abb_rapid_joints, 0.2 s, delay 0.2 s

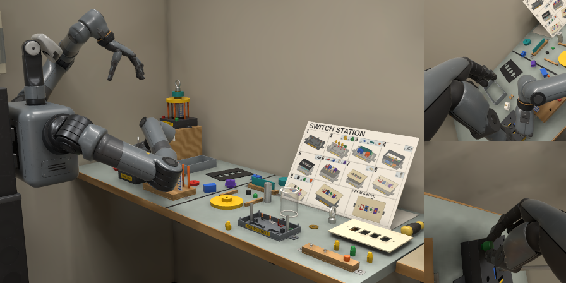R joints 45 47 -43 120 103 -67 -79, 441 37 59, 24 43 -87, -73 67 13, 2, tips 16 33 123, 25 59 125, 6 45 65, -14 43 57. L joints 119 56 -50 119 104 -102 83, 374 -32 435, 0 -1 -100, -98 21 0, 96, tips 17 13 122, 29 -106 123, 6 -107 125, -18 -107 121. Torso joints 601. Base. Camera -533 -1584 581, 63 74 -21, 76 -65 -1
T_ROB_R: MoveAbsJ [44.7,47.0,-43.0,120.0,102.6,-66.9,-79.2], vmax, fine, tool0;
T_ROB_R: g_MoveTo 2.4;
T_ROB_R: Set_thumb [15.7,33.3,123.1];
T_ROB_R: Set_index [24.6,59.4,124.9];
T_ROB_R: Set_middle [5.6,45.0,64.7];
T_ROB_R: Set_ring [-13.5,42.8,57.0];
T_ROB_L: MoveAbsJ [119.1,56.1,-50.2,119.4,103.8,-101.9,83.5], vmax, fine, tool0;
T_ROB_L: g_MoveTo 96.0;
T_ROB_L: Set_thumb [16.9,12.7,122.0];
T_ROB_L: Set_index [29.1,-106.0,123.5];
T_ROB_L: Set_middle [5.6,-106.9,124.6];
T_ROB_L: Set_ring [-18.0,-107.0,121.0];
Set_torso [601.1];
Set_base [0.0,0.0,0.0];

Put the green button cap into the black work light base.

T_ROB_R: MoveAbsJ [44.4,46.9,-43.3,119.9,102.3,-66.8,-79.5], vmax, fine, tool0;
T_ROB_R: g_MoveTo 2.1;
T_ROB_R: Set_thumb [15.0,32.7,123.3];
T_ROB_R: Set_index [24.6,60.5,124.7];
T_ROB_R: Set_middle [5.6,45.0,64.5];
T_ROB_R: Set_ring [-13.5,42.6,57.3];
